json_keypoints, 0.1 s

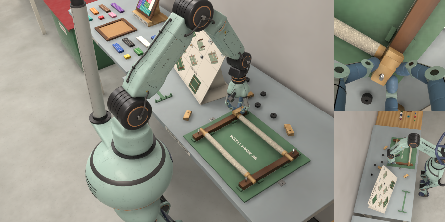R 483 4 50, -1 -8 -100, 0 100 -8, 21, tips 0 -24 146, 11 11 142, -11 11 142. Base. Camera -274 -829 1047, 33 67 -66, 86 -51 -10
{"arm": {"points": [483.9, 13.8, 169.6, 482.7, -16.2, 51.6, 482.5, 24.8, 48.4], "thumb": [0.0, -23.9, 146.1], "index": [11.5, 11.2, 142.5], "middle": [-11.2, 11.1, 142.5]}, "base": [0.0, 0.0, 0.000]}

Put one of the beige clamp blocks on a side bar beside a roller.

{"arm": {"points": [483.8, 13.7, 166.2, 482.6, -9.0, 47.6, 482.6, 17.6, 45.5], "thumb": [0.0, -12.3, 141.7], "index": [7.6, 4.7, 139.6], "middle": [-7.6, 4.7, 139.7]}, "base": [0.0, 0.2, 0.000]}
